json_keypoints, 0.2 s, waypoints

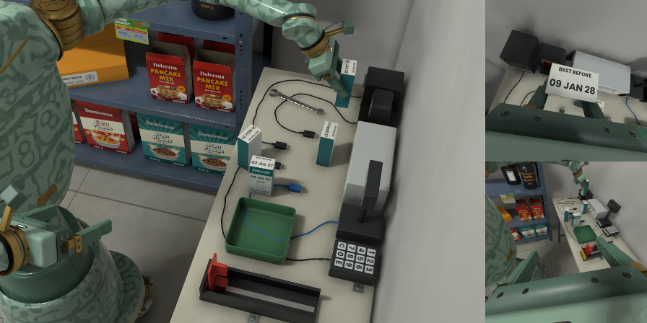R 404 -116 364, 7 85 -52, 97 7 25, 110. L 606 593 184, 58 18 -79, 29 -96 0, 55. Base. Camera 882 -422 1124, -31 56 -77, 87 49 0
{"right": {"points": [395.3, -218.5, 426.1, 341.1, -120.7, 348.0, 466.6, -111.6, 380.3]}, "left": {"points": [536.1, 571.7, 279.6, 616.8, 556.9, 184.4, 594.9, 628.6, 184.2]}, "base": [0.0, 0.0, 0.000]}

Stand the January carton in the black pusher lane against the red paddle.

{"right": {"points": [394.9, -218.9, 426.3, 340.8, -121.1, 348.0, 466.3, -112.0, 380.5]}, "left": {"points": [527.3, 525.3, 297.2, 607.5, 511.5, 201.8, 586.5, 580.6, 201.6]}, "base": [0.0, 0.1, 0.000]}
